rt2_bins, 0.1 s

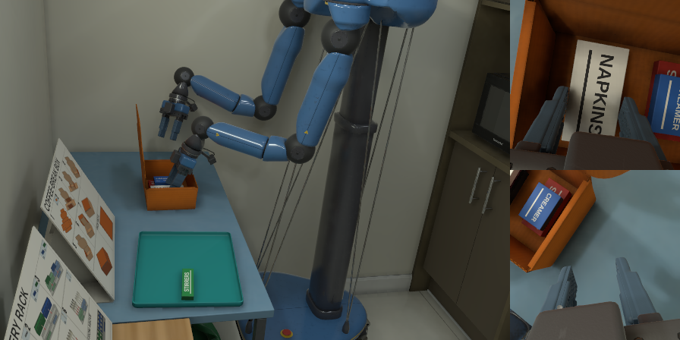R 514 -211 938, 28 34 -90, 71 -70 -5, 44. L 522 41 856, 42 1 -91, 1 -100 0, 57. Base. Camera 721 1686 1648, -26 -88 -40, -97 24 9

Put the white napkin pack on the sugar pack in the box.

0 128 128 128 128 128 128 135 128 128 128 128 128 128 71 128 128 128
